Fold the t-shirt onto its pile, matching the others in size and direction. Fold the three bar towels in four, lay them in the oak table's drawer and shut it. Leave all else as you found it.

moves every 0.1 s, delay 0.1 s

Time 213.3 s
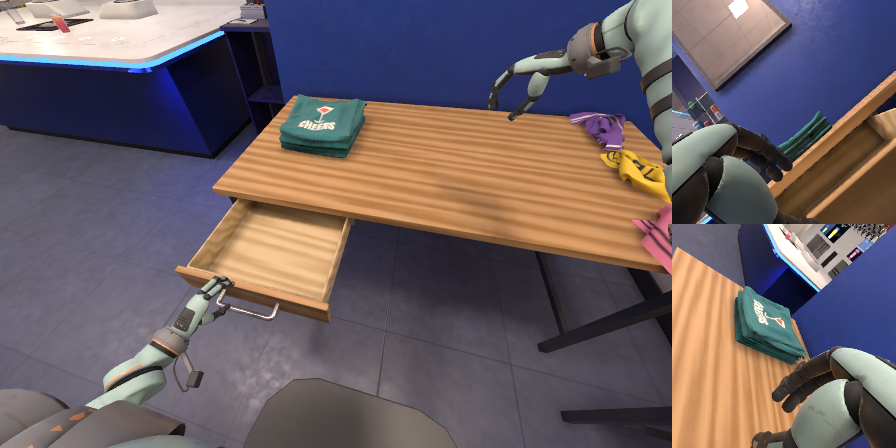C550 R582555365492599511442486580030t513518605i518560605m504560605e595545278 L433629307536570562480570432045t513490604i518432605m504431605e388590201 E515542

L526495554485510500500
L528488553485512504500e478501583
L526479550484513507500e484492584
L524469544484514510500e488479584
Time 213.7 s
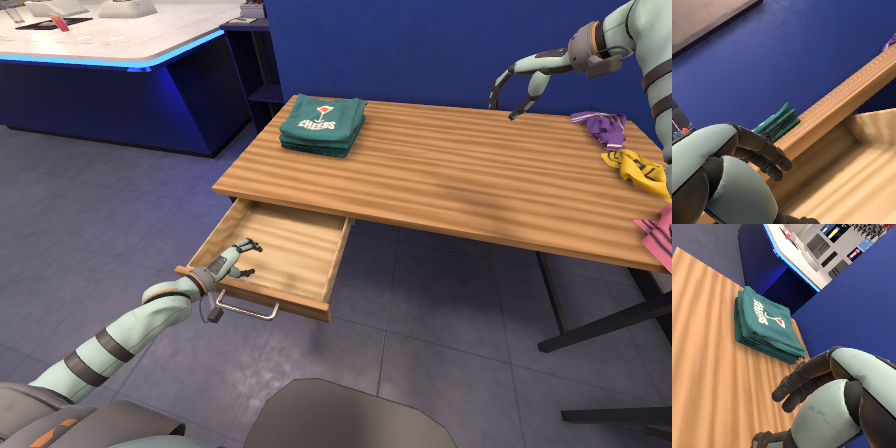C550 R582555365492599511442486581030t513518605i518560605m504560605e595545277 L445625330541583537465552422045t513490604i518432605m504431605e378591235 E515542

L519460537485513513500e492467580
L512452529487512516500e496458570
L505446521489511517500e499451559
L500443513491509516500e501449546
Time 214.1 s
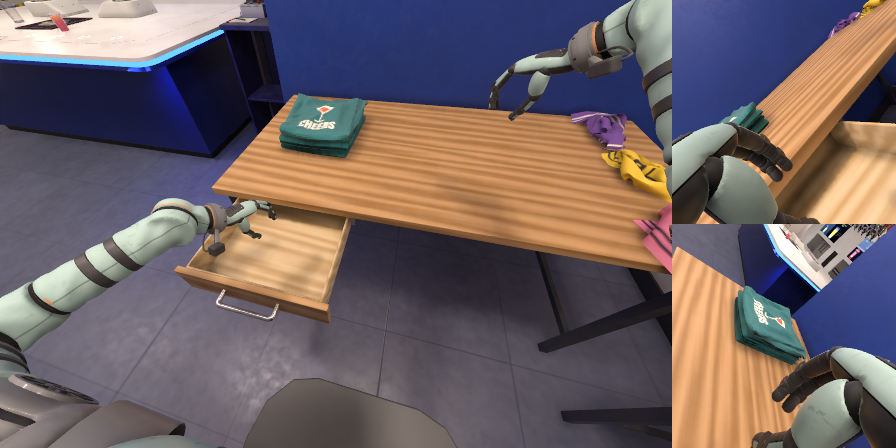C550 R582555365492599511442486580030t513518605i518560605m504560605e595545277 L450607343525596512441525423045t513490604i518432605m504431605e376574265 E515542

L496443506493507515500e502450534
L493446501494506513500e503455524
L492453497495504511500e503464515
L493462496497503508500
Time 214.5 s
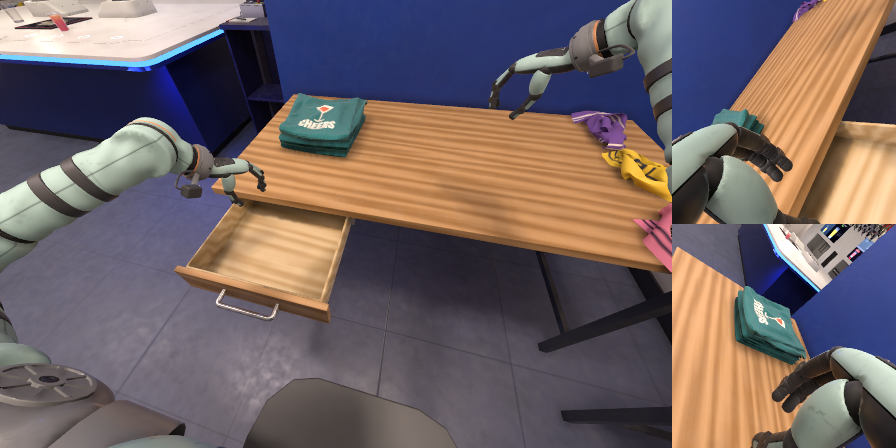C550 R581554365492599511442486580030t513518605i518560605m504560605e595545277 L446584344505600502432505427045t513490604i518432605m504431605e376553275 E515542

L495474495498502505500
L497486496499501503500
L499494498
hold
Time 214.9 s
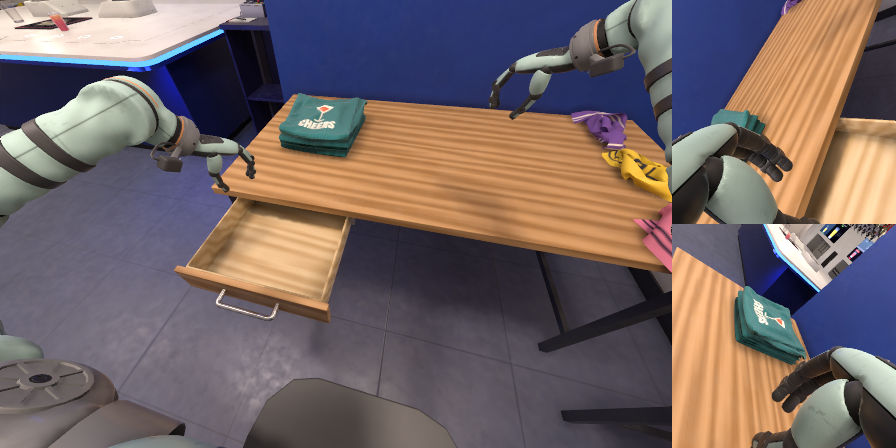C550 R581554365492599511442486580030t513518605i518560605m504560605e595545277 L445577343500600500430500428045t513490604i518432605m504431605e377547276 E515542

L500499499
hold
R501499495
R504502486499502500500
R506505477499504500500
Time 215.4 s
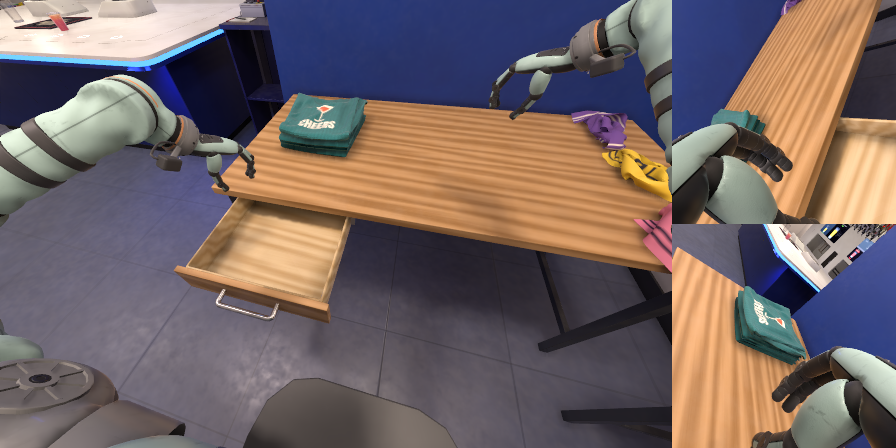C550 R582555363492599511443486581030t513518605i518560605m504560605e598547275 L445577343500600500430500428045t513490604i518432605m504431605e377547276 E515542

R508507470499505499500
R509508466498505499500t500497500i500503500m500503500
R510509462497505500500
R510509460497506500500
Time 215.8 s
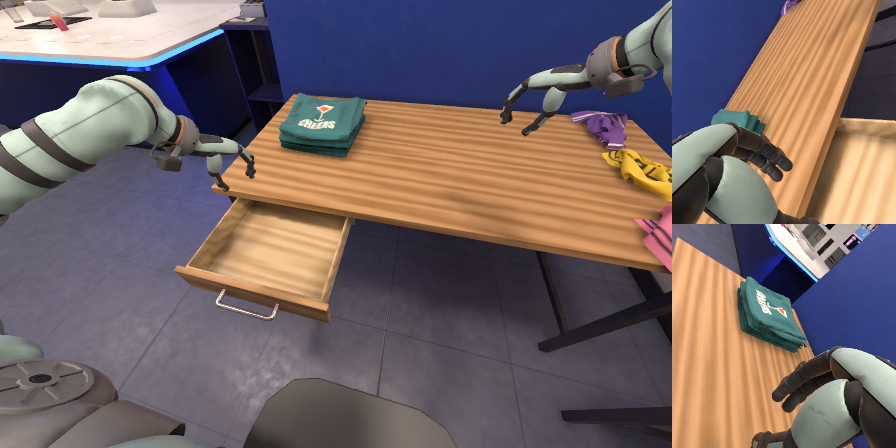C550 R585558351495599510449489585032t513517605i518562605m504562605e611556264 L445577343500600500430500428045t513490604i518432605m504431605e376547276 E515542

R510510458497506499500
R511511457497506499500t500497500i500503500m500503500
R511511456496507500500
R511511456496507500500
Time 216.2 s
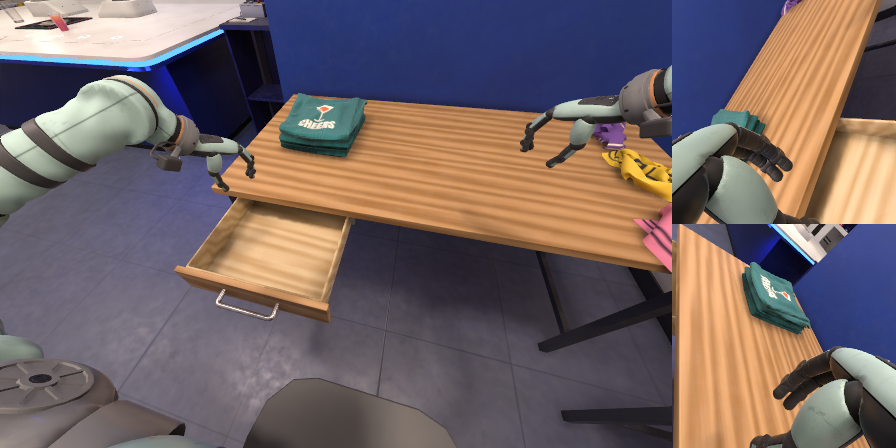C550 R590564332497600507458492590037t513515605i518564605m504564605e622560248 L445577343500600500430500428045t513490604i518432605m504431605e376547277 E515542

R511510458497506499500
R510510460497506499500t500497500i500503500m500503500e514501464
R509509463496506500500t500497500
R509508467497505500500t500497500
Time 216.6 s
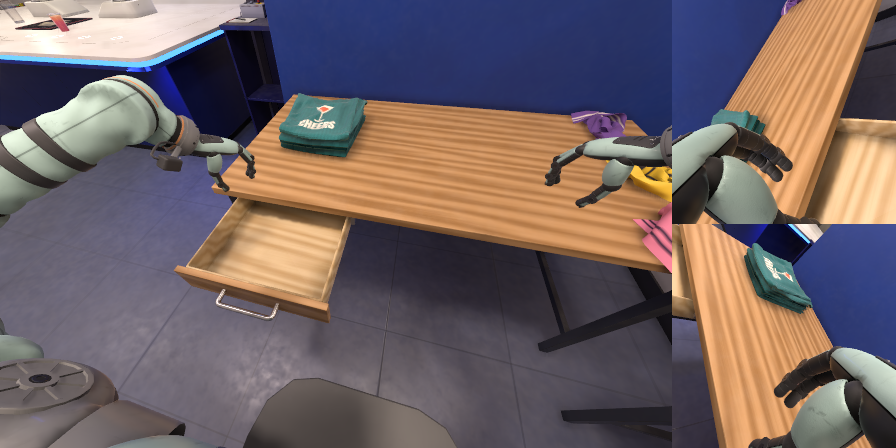C550 R594569315499600503467496594042t513512605i518567605m503567605e629560231 L445577343500600500430500428045t513490604i518432605m504431605e376547277 E515542

R507507471497504499500
R505505478498503499500
R503502488499502500500
hold
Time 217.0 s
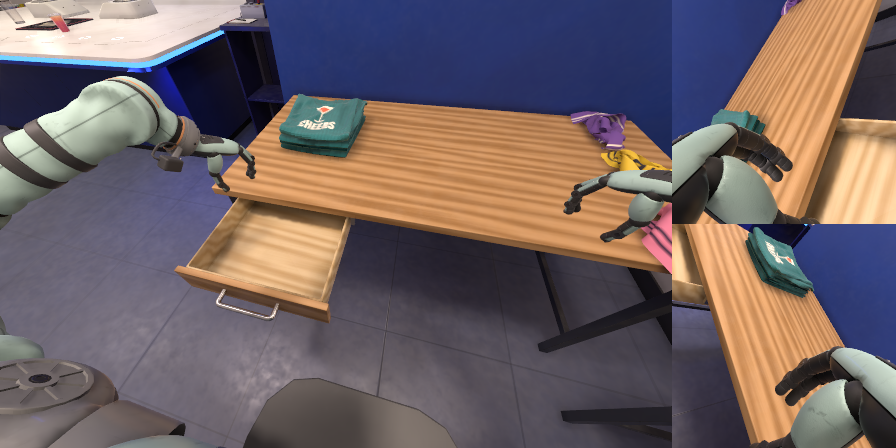C550 R597572304500600501473499596046t512510605i518568605m503569605e632559221 L445577343500600500430500428045t513490604i518432605m504431605e377548277 E515542

R500499499499500500500
hold
B500499500
B500492500
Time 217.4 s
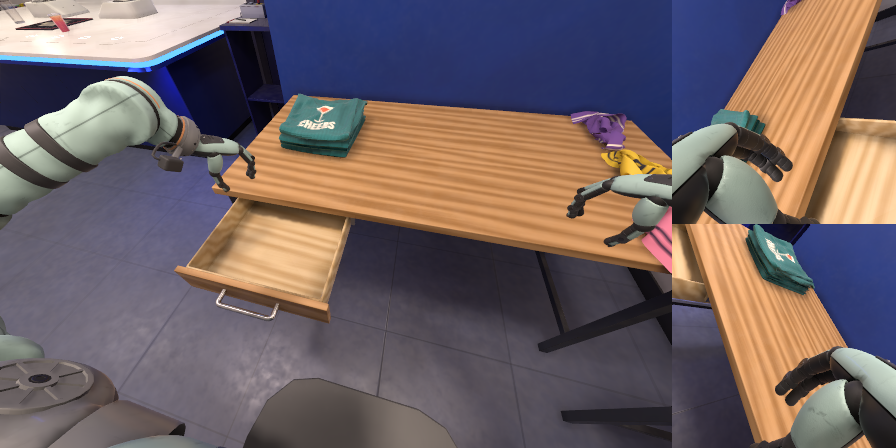C550 R597572304500600500473500596046t512510605i518568605m503569605e632558221 L445577343500600500430500428045t513490604i518432605m504431605e377548277 E515542

B501481500
B503470500
B504460500
B504450500
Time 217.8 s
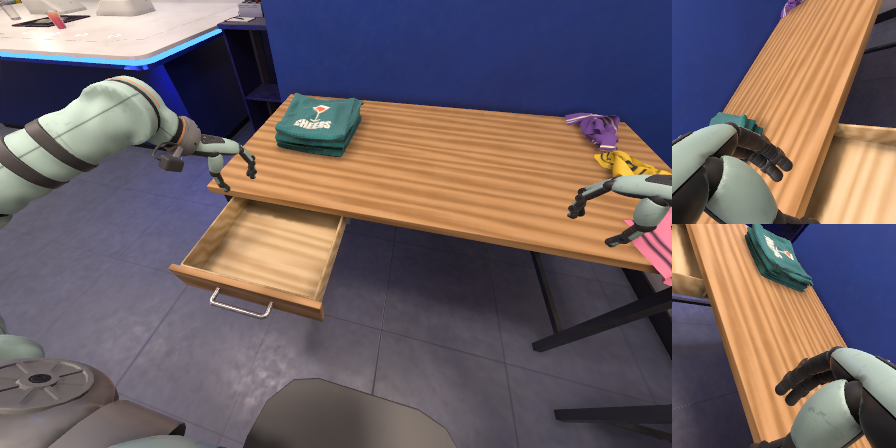C550 R598572304501600500473500596046t512510605i518568605m503569605e637558220 L446577343500600500430500428045t513490604i518432605m504431605e381548277 E515542

B505443500
B505439499
B505437499
B505436500
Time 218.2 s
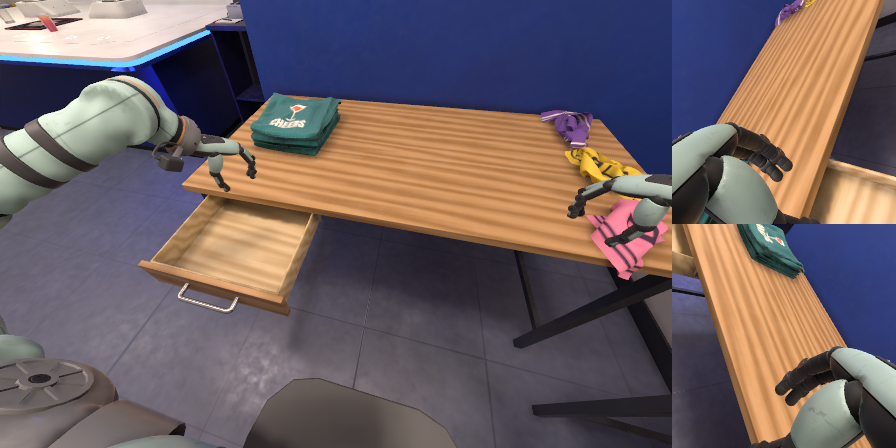C550 R597572304500600500473500596046t512510605i518568605m503569605e635558220 L445577343500600500430500428045t513490604i518432605m504431605e380548276 E515542

B505438500
B505443500
B505449500
B504458499
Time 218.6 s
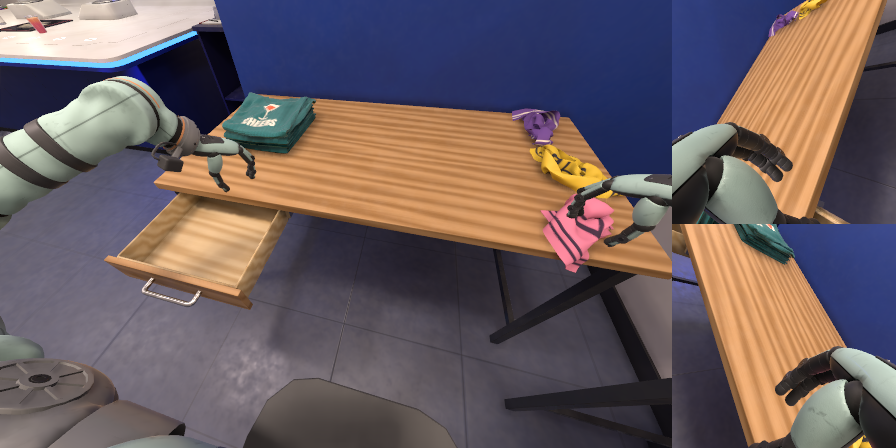C550 R597572304500600500473500596046t512510605i518568605m503569605e633558221 L444577343499600500430500428045t513490604i518432605m504431605e378548277 E515542

B503468499
B502478500
B501490500
B504495500
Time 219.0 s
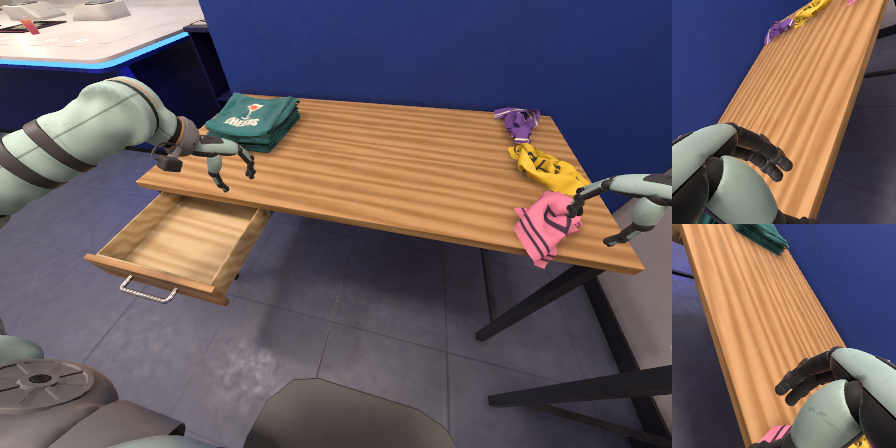C550 R597572304500600500473500596046t512510605i518568605m503569605e630558221 L444577343499600500430499428045t513490604i518432605m504431605e375548277 E515542

B513492500
B524486500
B534480500
B542475501
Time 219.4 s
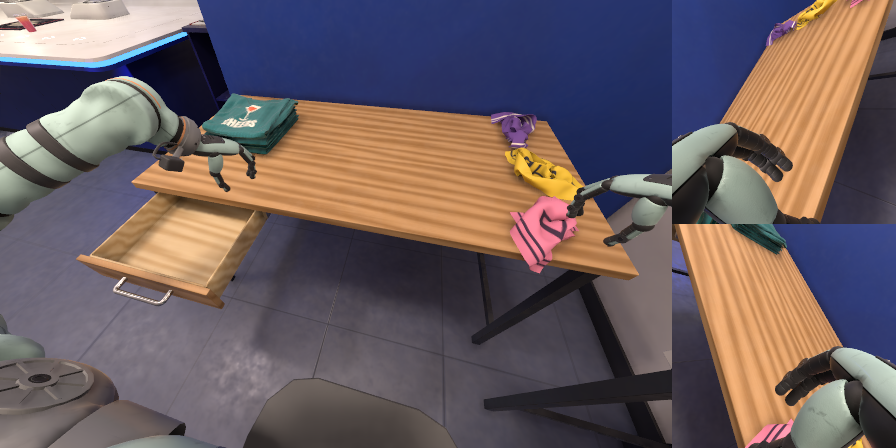C550 R598571305501600500473500596046t512510605i518568605m503569605e636559224 L445577344501600500430501428045t513490604i518432605m504431605e381548281 E515542

B548471501
B551468500
R498497498 B552468500
B551469500
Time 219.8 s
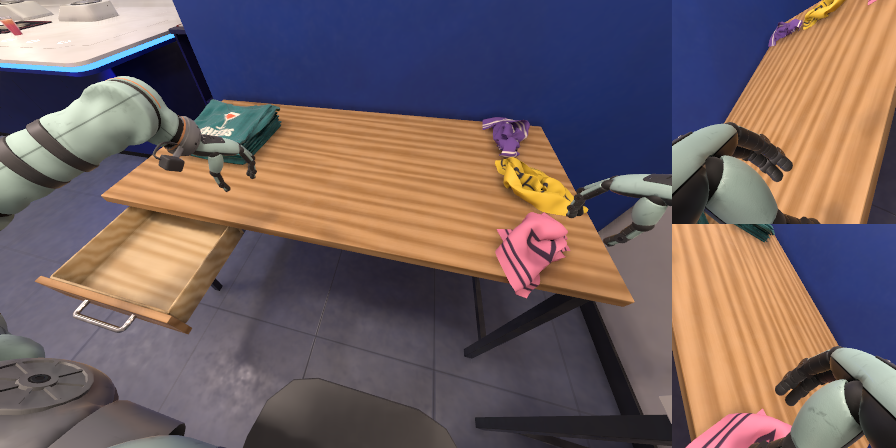C550 R597572304500600500473500596046t512510605i518568605m503569605e634558223 L445577343500600500430500428045t513490604i518432605m504431605e379548279 E515542

B548471500
B542474500
B533479500
B523486500
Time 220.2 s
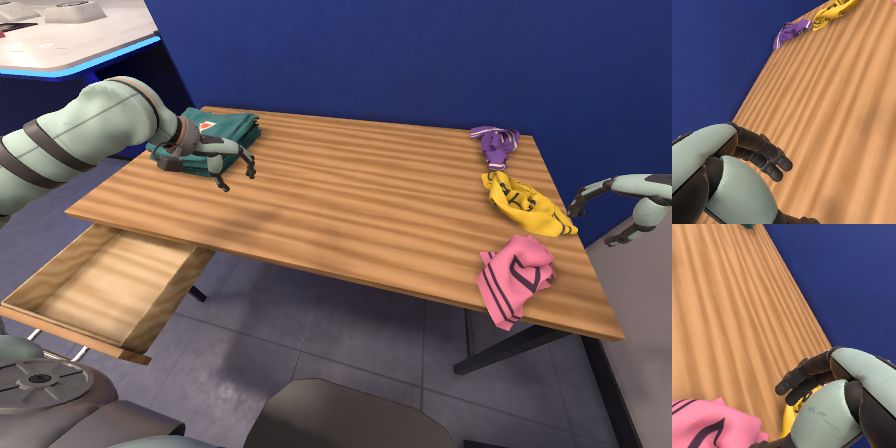C550 R597572303500600500473500596046t512510605i518568605m503569605e632558220 L444577343499600500430499428045t513490604i518432605m504431605e377547277 E515542

B513492500
hold
hold
hold
